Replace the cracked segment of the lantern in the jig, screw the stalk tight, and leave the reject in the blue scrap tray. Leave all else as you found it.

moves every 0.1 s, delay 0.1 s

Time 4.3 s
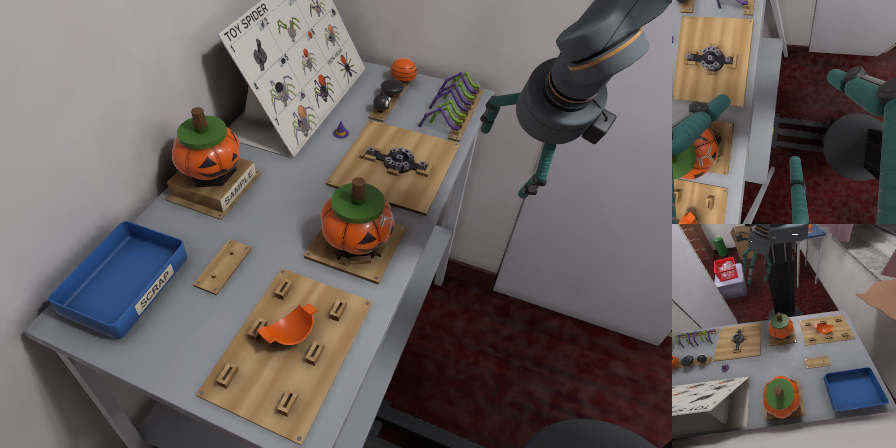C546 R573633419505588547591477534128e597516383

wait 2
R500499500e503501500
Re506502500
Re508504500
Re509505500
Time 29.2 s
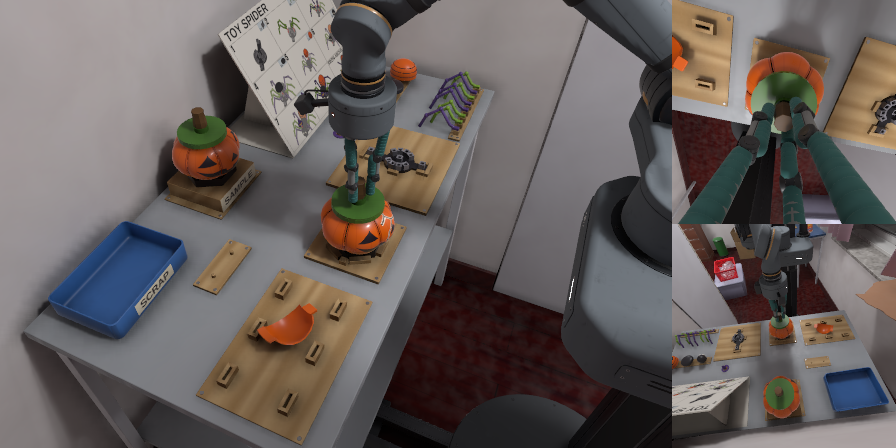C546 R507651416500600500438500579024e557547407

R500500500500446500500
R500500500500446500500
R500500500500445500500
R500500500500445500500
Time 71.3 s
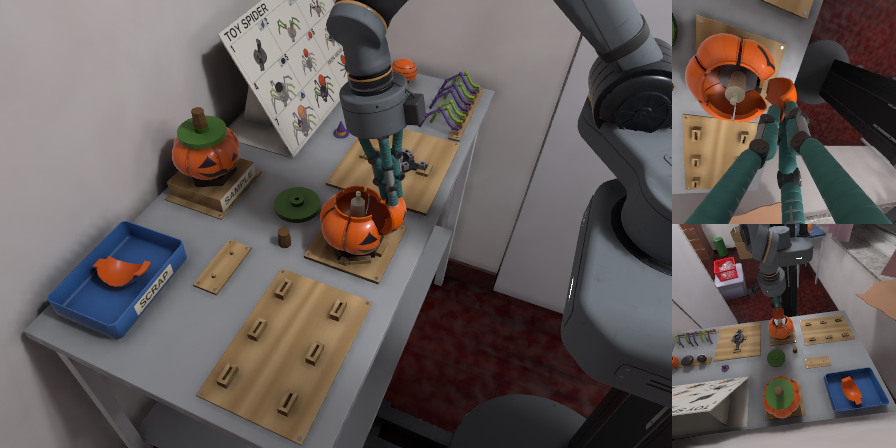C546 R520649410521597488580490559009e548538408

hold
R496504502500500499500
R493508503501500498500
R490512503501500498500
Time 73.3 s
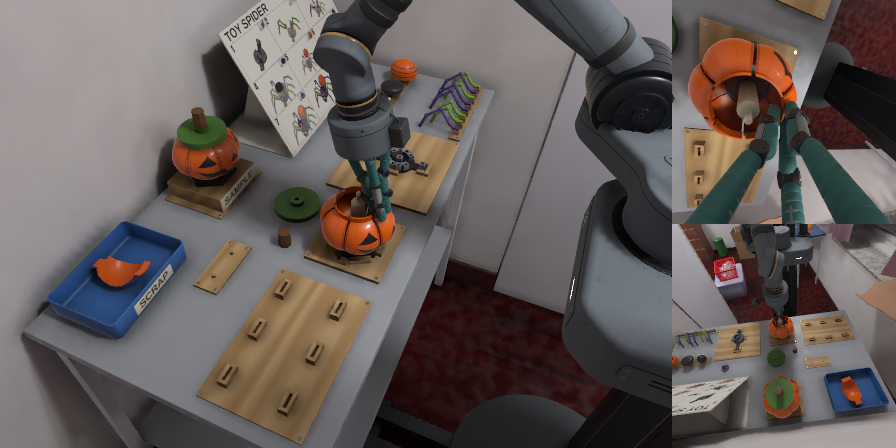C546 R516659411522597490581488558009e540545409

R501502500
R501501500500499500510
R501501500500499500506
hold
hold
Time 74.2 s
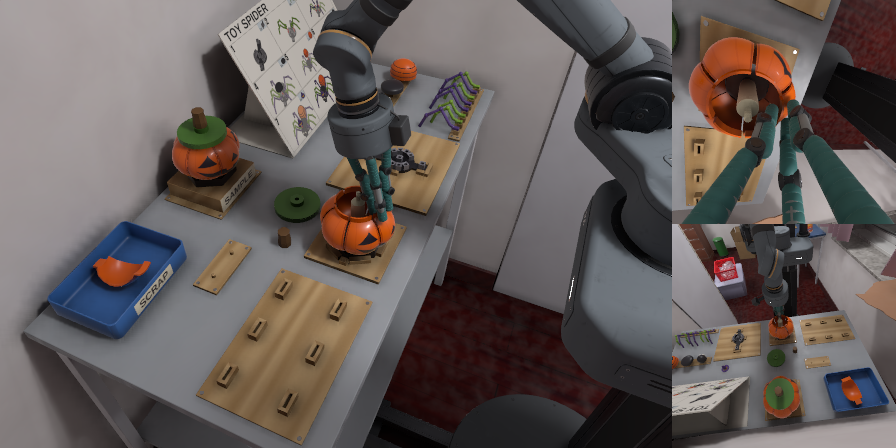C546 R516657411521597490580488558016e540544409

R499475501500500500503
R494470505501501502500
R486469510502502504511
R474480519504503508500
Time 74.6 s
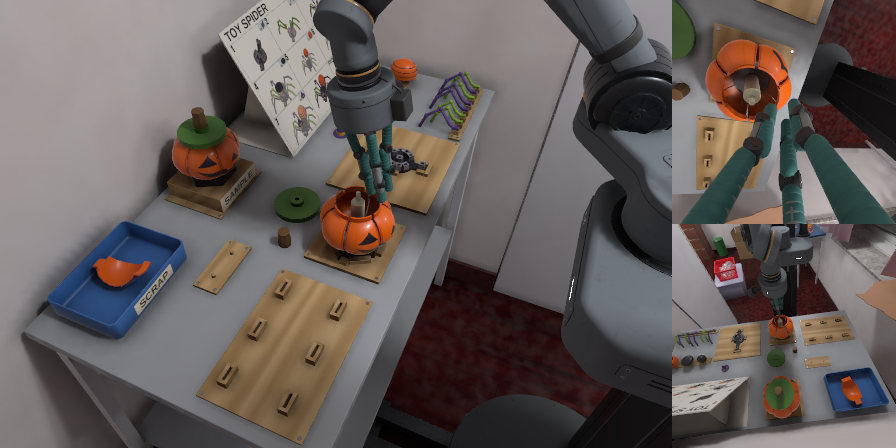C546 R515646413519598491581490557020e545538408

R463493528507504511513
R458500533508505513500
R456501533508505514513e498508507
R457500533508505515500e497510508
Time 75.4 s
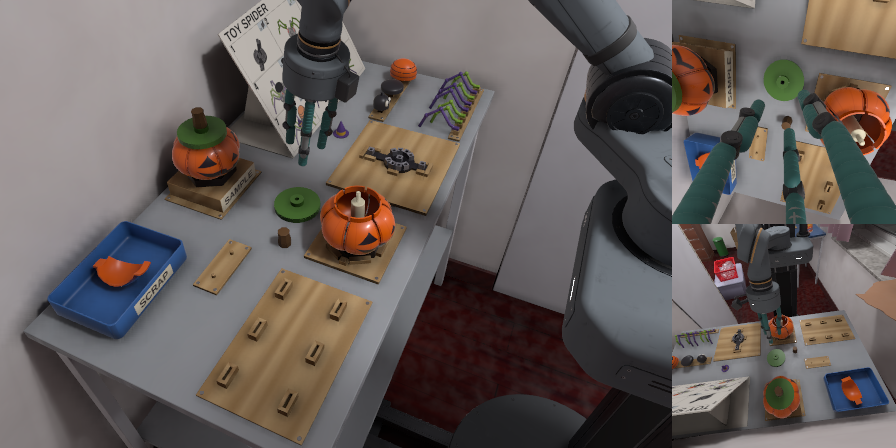C546 R481645439485598510589509544051e542543414

R490546508495507494500
R497547502493506491500
R500543500494504491500
R501531499496503494500
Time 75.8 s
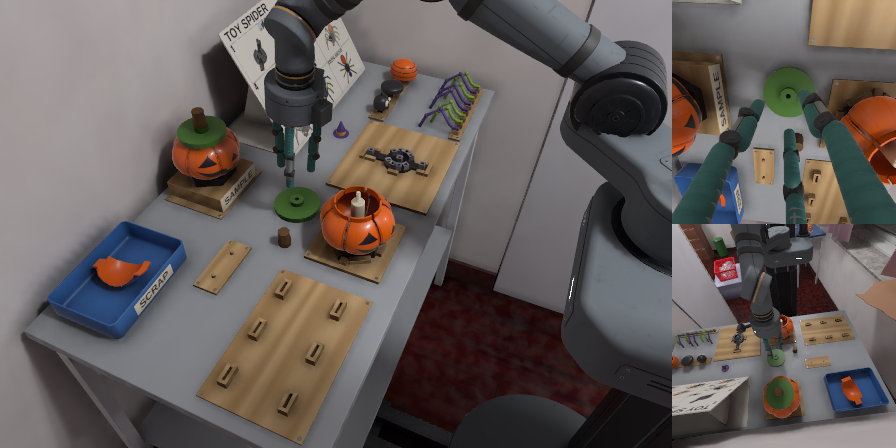C546 R477664442495600503593503536052e529558419

R501518499498502497500
R501508500499501499500
hold
hold
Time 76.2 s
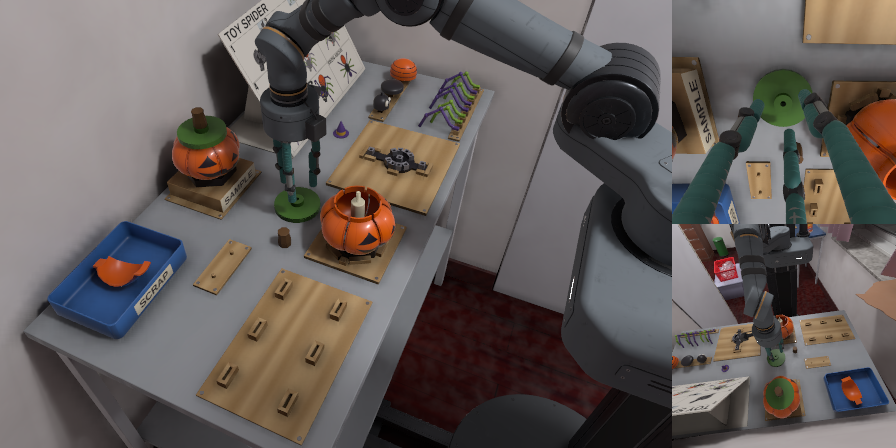C546 R477671442500600500594500533052e523567421

hold
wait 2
R500504500
R500509500500500500494
R500515500
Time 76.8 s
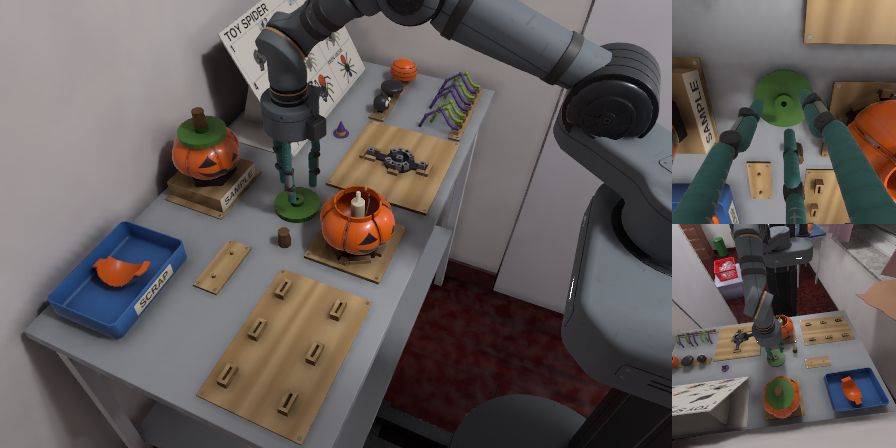C546 R477672442500600500594500533052e523567421

R500519500500500500489
R500516500
R500511500
hold
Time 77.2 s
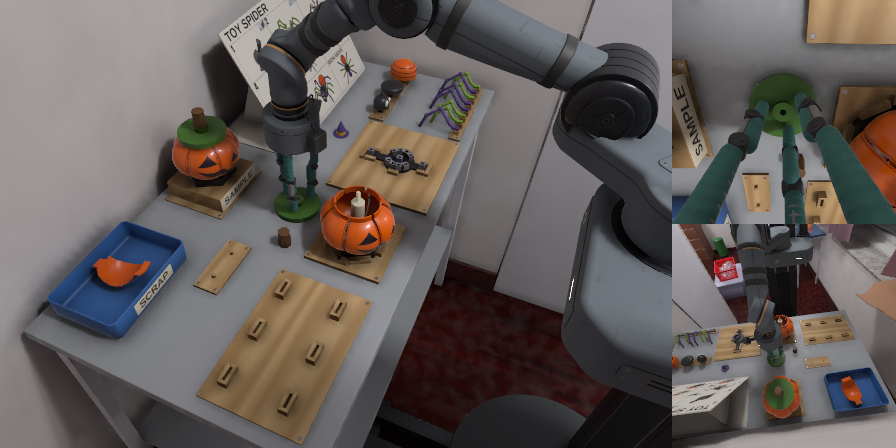C546 R477679442500600500594500533040e521572422

hold
R500500500
R500501500500500500460
hold
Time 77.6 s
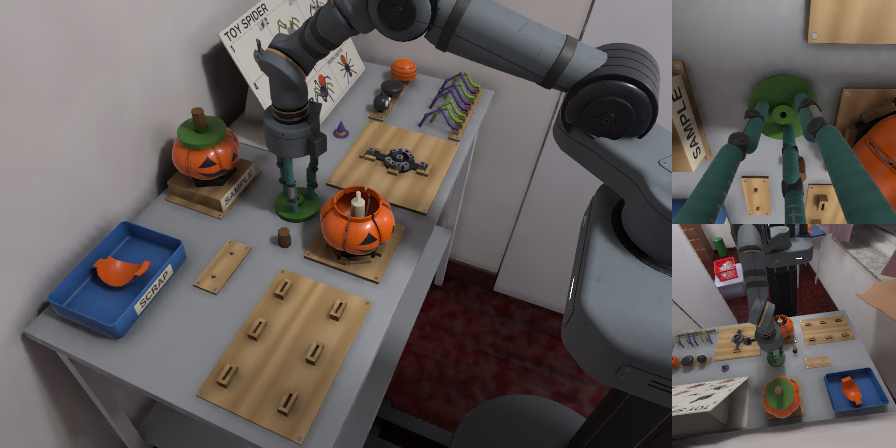C546 R477680442500600500594500533040e521572422

hold
hold
hold
hold
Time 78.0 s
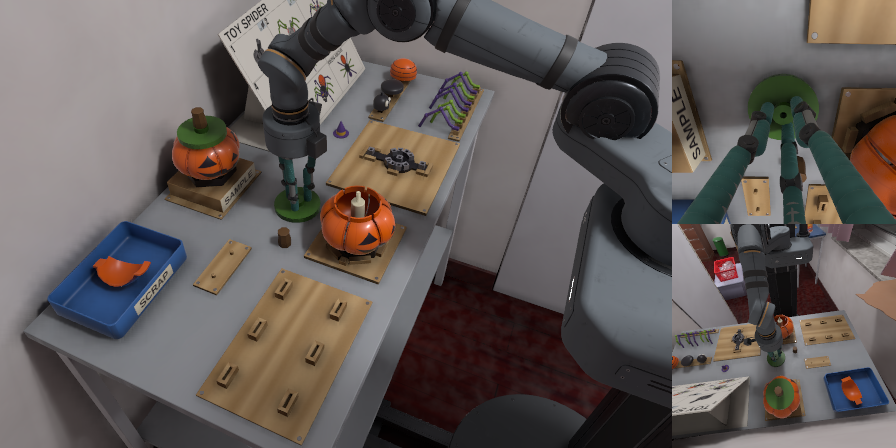C546 R477680442500600500594500533026e521572422

hold
hold
hold
hold
R500493500
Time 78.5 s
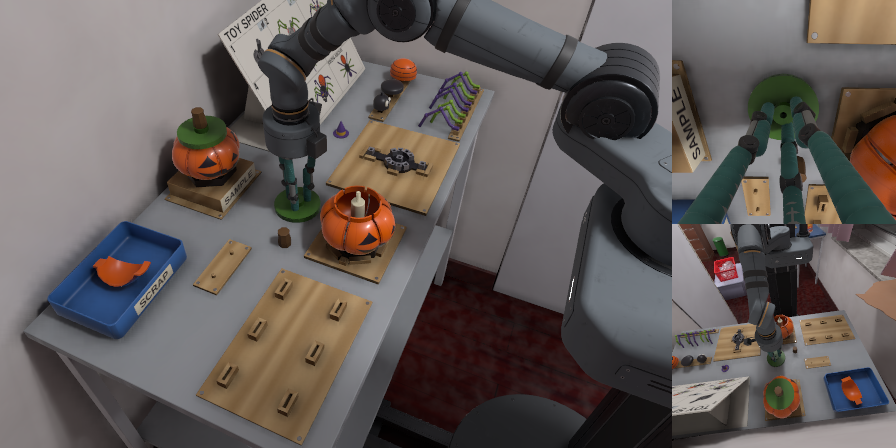C546 R477680442500600500594500533025e521572422

R500485500
R500474500502499503500
R499463500504499506500
R499453500506498509500e528463491
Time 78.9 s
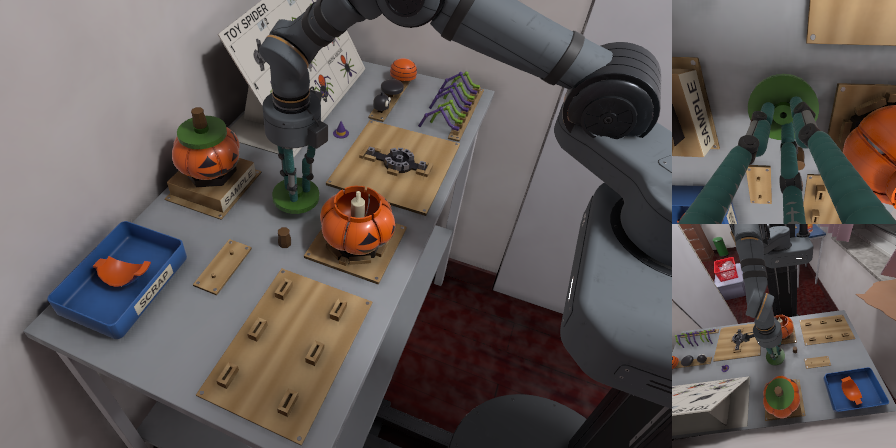C546 R477672442496600502594503534025e523567421

R499449500506498510500
R501450497506497509500
R503453492505497506500
R511467477500497499500
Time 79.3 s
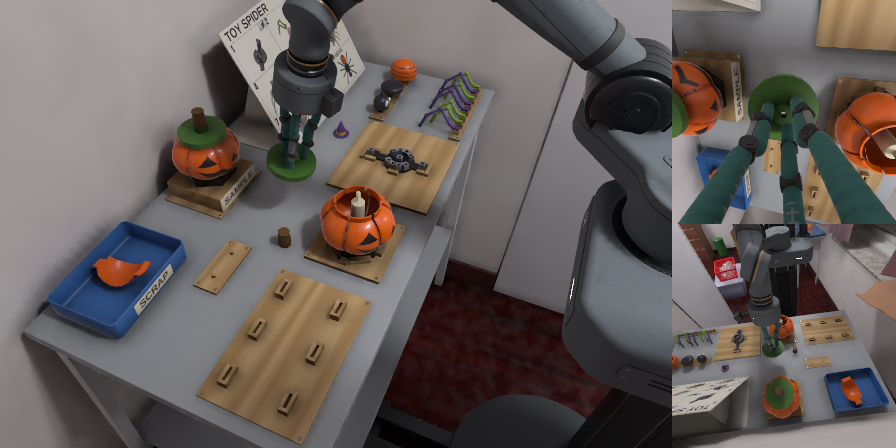C546 R477650441482598512591513538025e537550416

R518483464495496492500
R520496460493496488500
R519504463493497487500
R515506472494498490500
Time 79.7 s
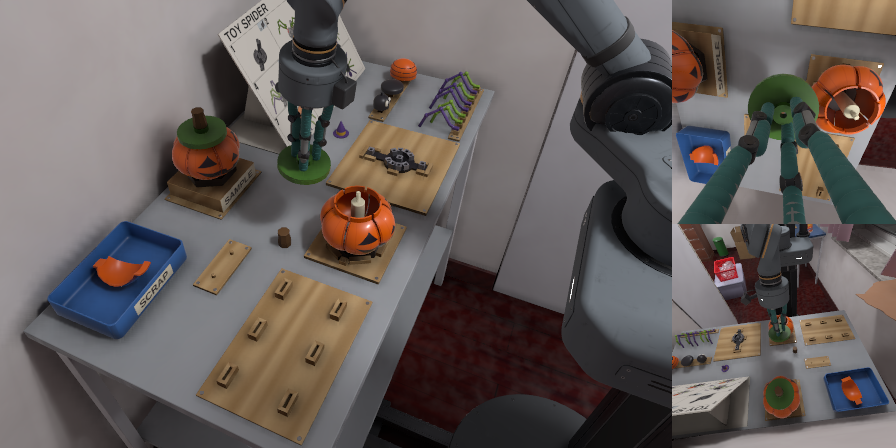C546 R485643426491599505590506542025e541541410

R510504483496499493500
R505502492
R501501498499500499500
hold
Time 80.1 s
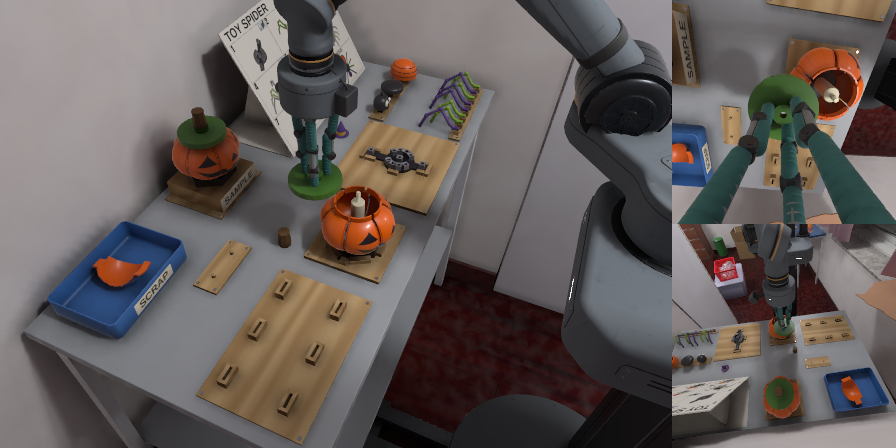C546 R488644420500600500590500544025e539542408

hold
R505500499
R511500497
R519500496
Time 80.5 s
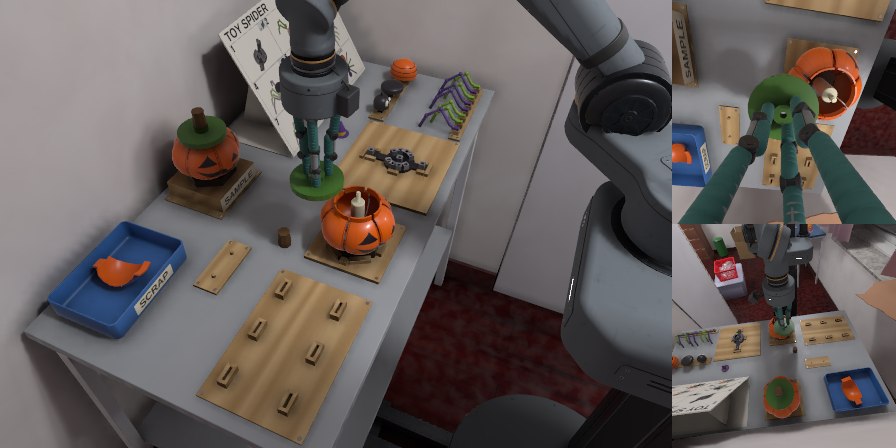C546 R490644420500600500590500544025e539541408

R527500495
R531500495
R531501494
R523504495499500499500
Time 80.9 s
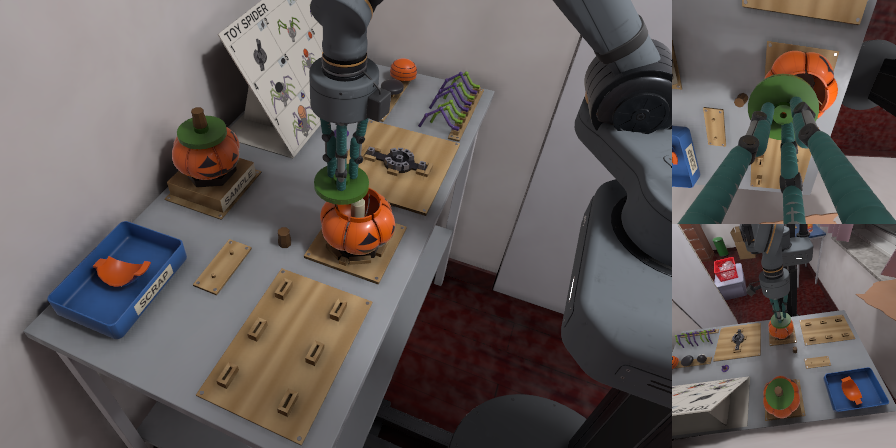C546 R501645417499600501590501544025e547537407

R514508497
R506509499
R502509499
R500507500
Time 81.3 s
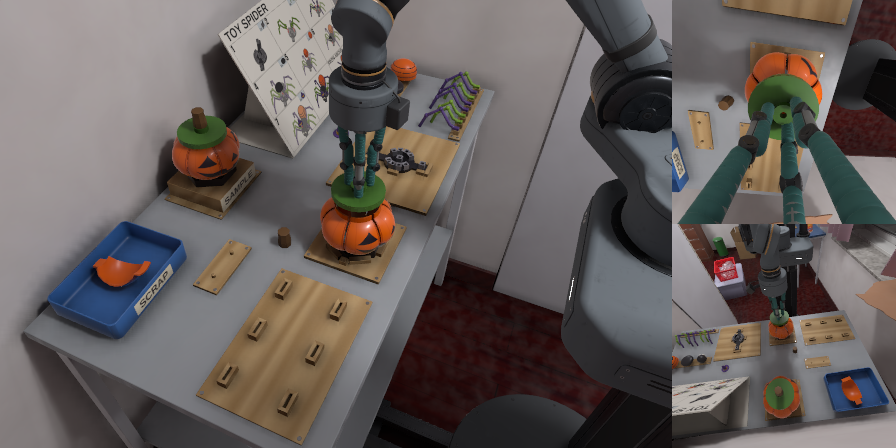C546 R507648416500600500590500544025e551536407

R500505500
hold
R500501500
hold
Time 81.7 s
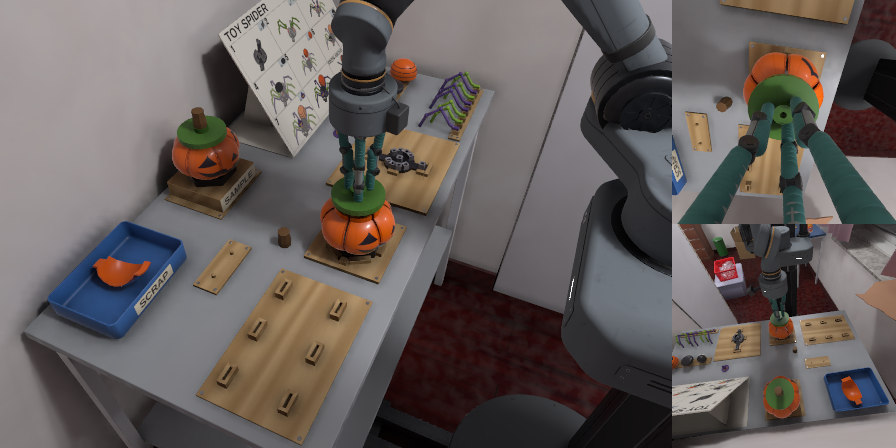C546 R507650416500600500590500544025e550537407

hold
R500504501
R500508501
R500510500
R500510499
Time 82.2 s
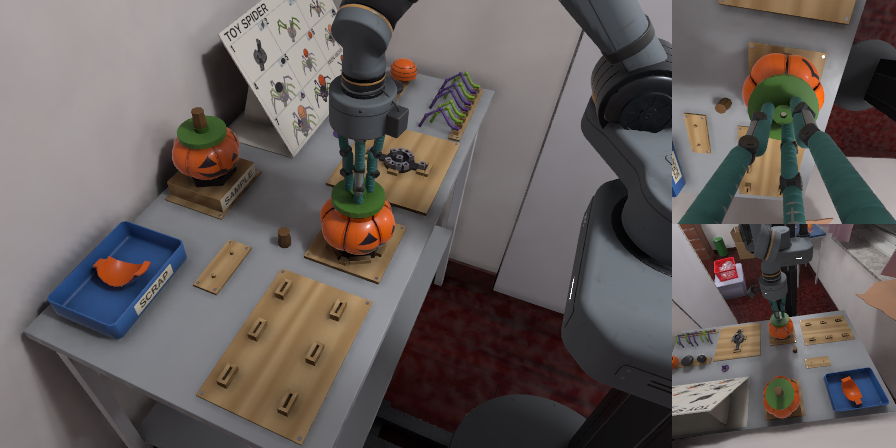C546 R507652416500600500590500544025e549538407

R501506500
hold
hold
hold
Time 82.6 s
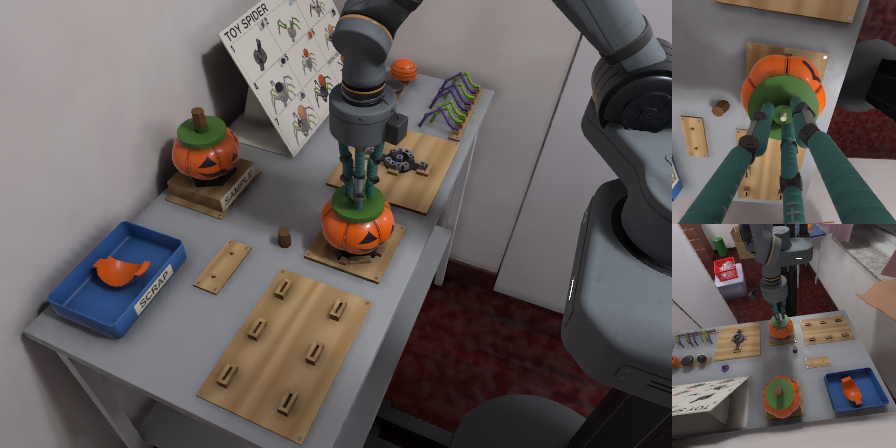C546 R507654416500600500590500544025e548539408

R500500499500500500514
hold
R500500500
hold
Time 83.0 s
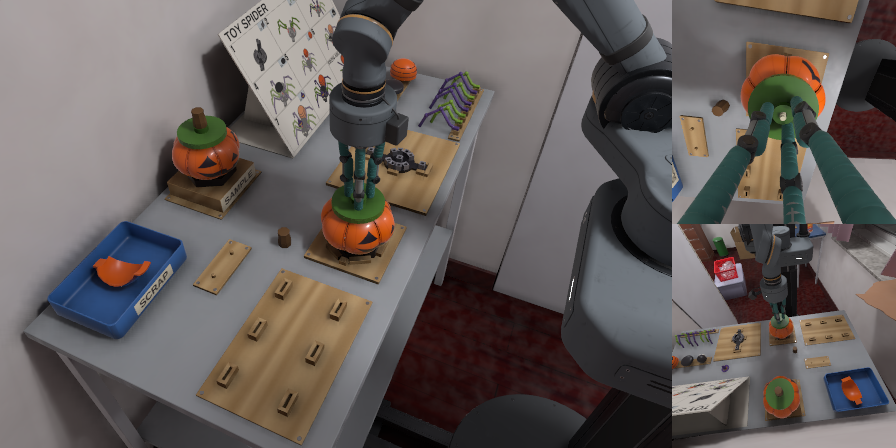C546 R507654416500600500590500544030e548539408

hold
hold
R500499500
R500494500
R499487500
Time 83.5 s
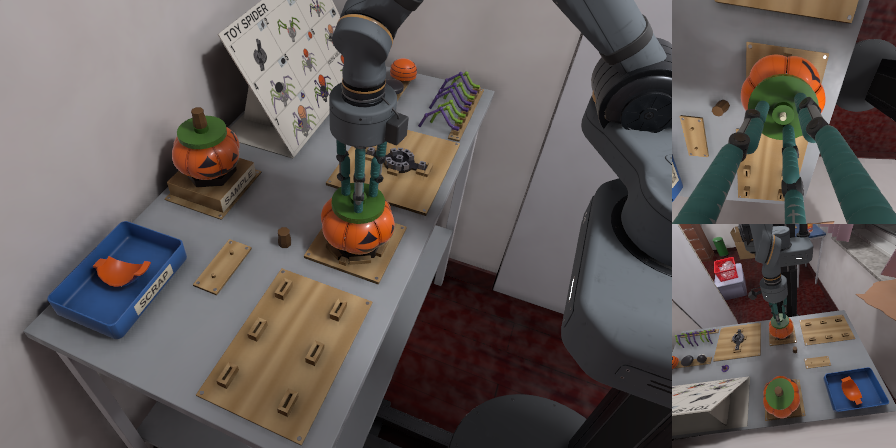C546 R507654416500600500590500544040e548539408

R496478500501500501500
R490472500502499503505
R472480500503498507500
R455492500505498511509
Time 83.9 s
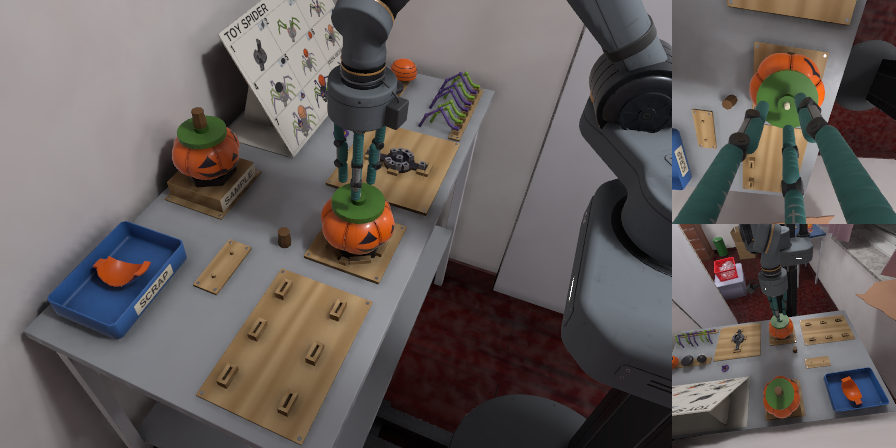C546 R505645416497600501590502544040e552534406

R447499501507498514500e489509493
R447502500507498514503
R453511500505497510500
R459523499502497504500
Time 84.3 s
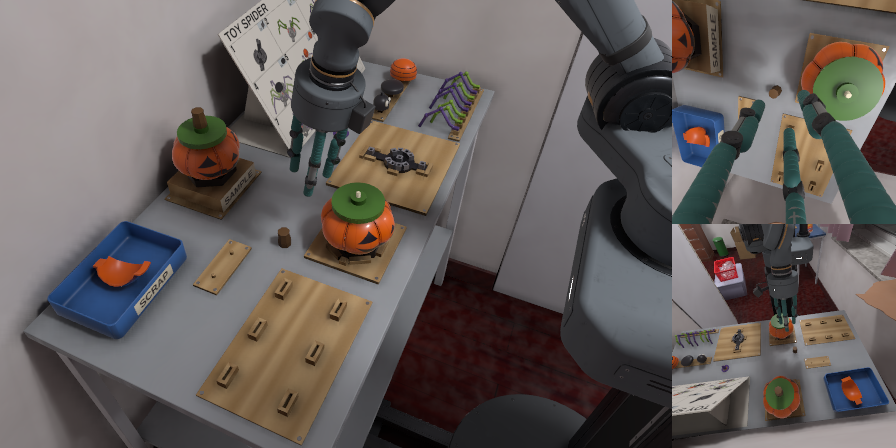C546 R484643417479597510587514548052e547537403

R472536500498497496500
R488544500495498490500
R499545500494498487500
R502541499495498487500
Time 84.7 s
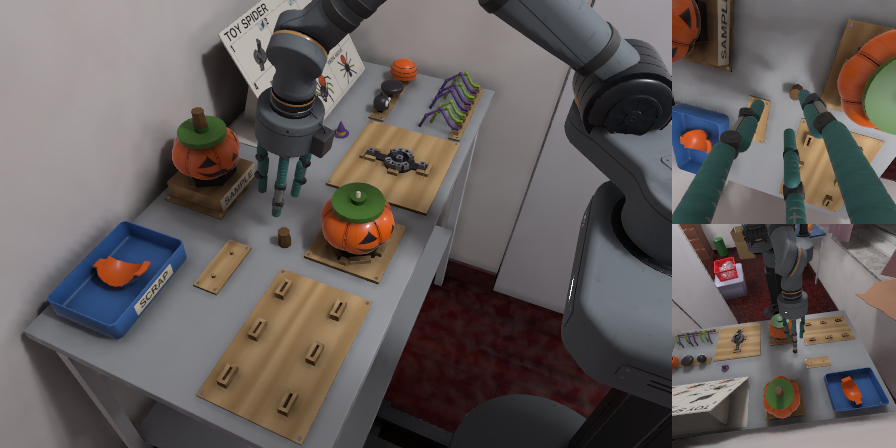C546 R472657417484599507586510551052e530550404

R501530499497499491500
R501518500498499495500
R501508501499500498500
hold
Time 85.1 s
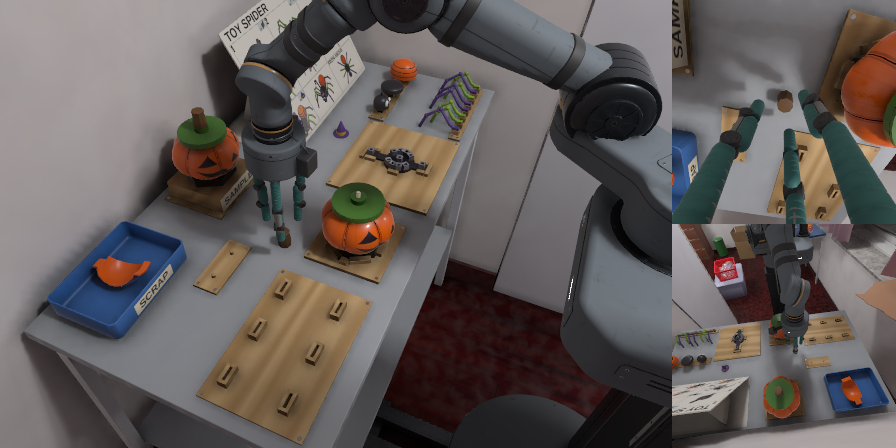C546 R472671416499600500585500552052e519562406

hold
hold
hold
hold
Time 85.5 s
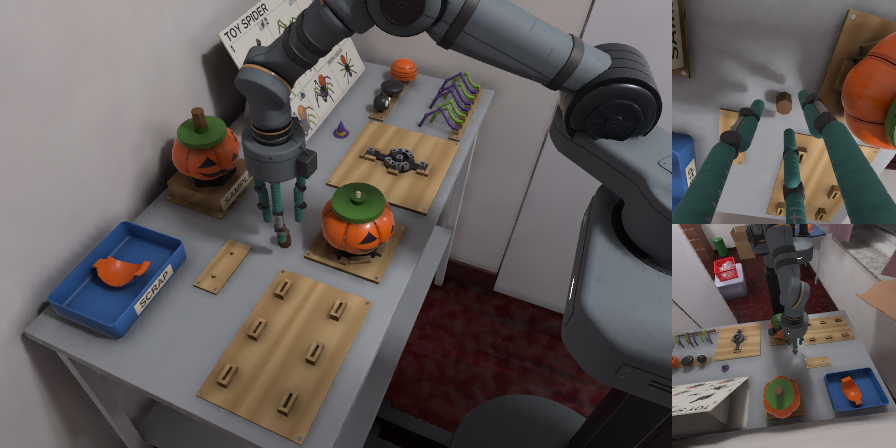C546 R472672416500600500585500552052e519563406

R500499500
hold
hold
hold
R500506500
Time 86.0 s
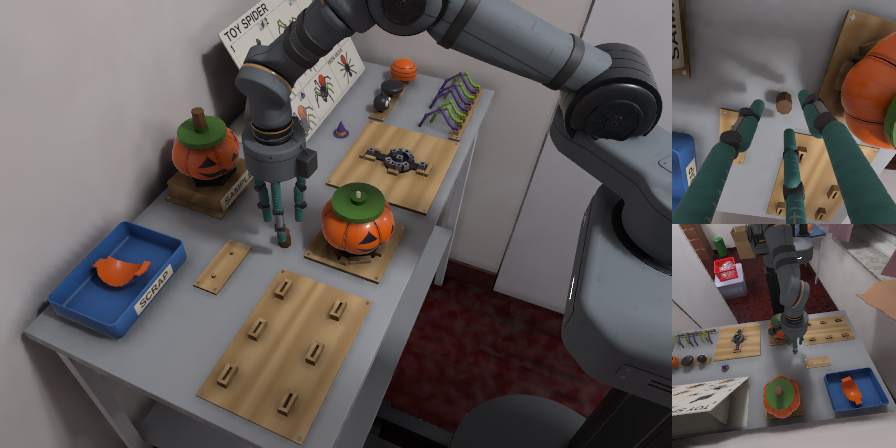C546 R472671416500600500585500552052e519562406

R500512500500500500493
R500518500
R500521500500500500489
R500519500
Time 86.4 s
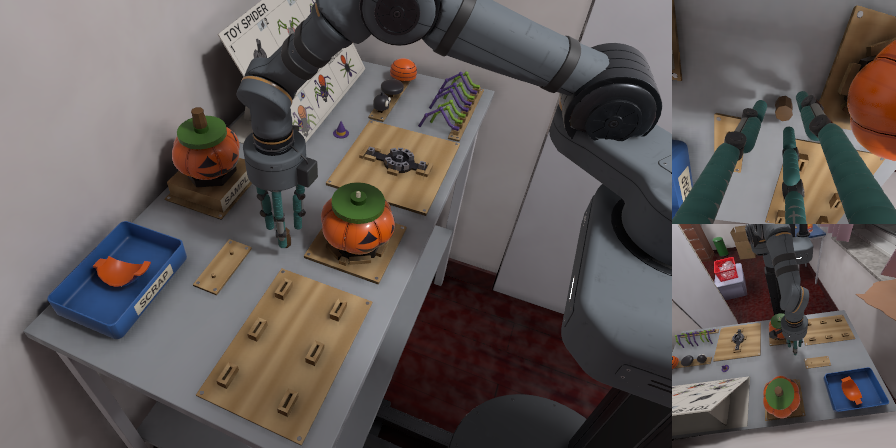C546 R472677416500600500585500552043e517565407

R500514500
R500507500
hold
hold
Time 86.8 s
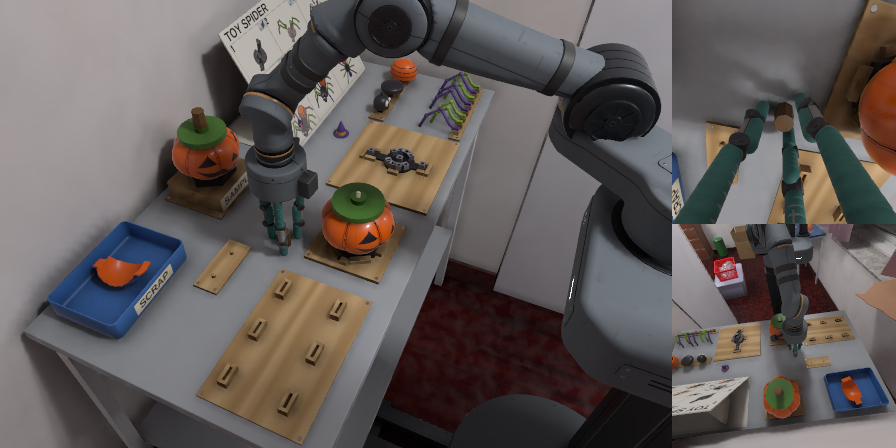C546 R472682416500600500585500552040e516570407

R501500500500500500460
hold
R500500500
hold
hold
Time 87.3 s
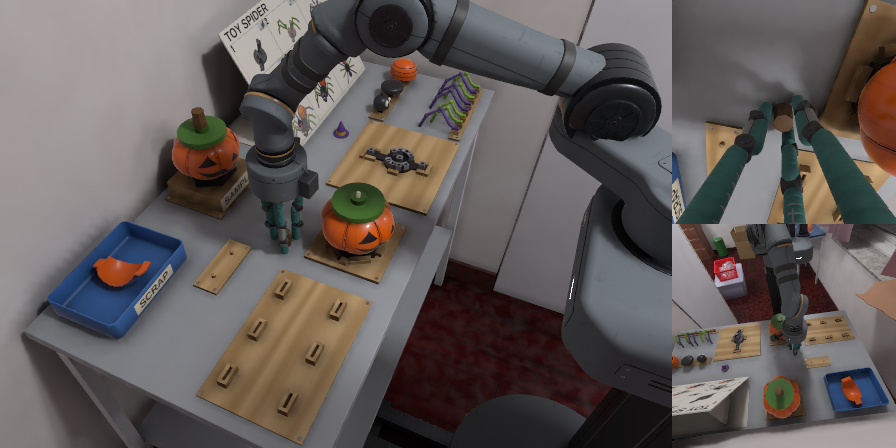C546 R472682416500600500585500552027e516570407

hold
hold
hold
hold
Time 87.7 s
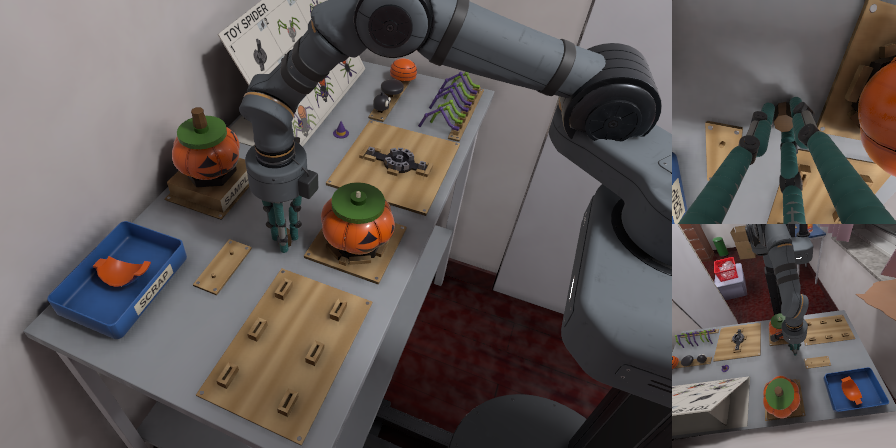C546 R472682416500600500585500552024e516570407

hold
R500494500
R500485500500499500500
R500472500502497503500
R499461500503495506500
